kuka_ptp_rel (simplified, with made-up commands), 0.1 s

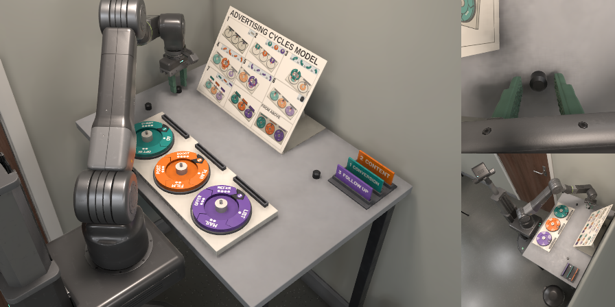R joints -48 62 52 0 66 126, 555 453 25, 0 -1 -100, -98 -20 0, 39. Torso joints 468. Base. Camera -210 -767 1040, 46 57 -68, 77 -63 0

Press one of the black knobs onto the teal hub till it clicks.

; hold
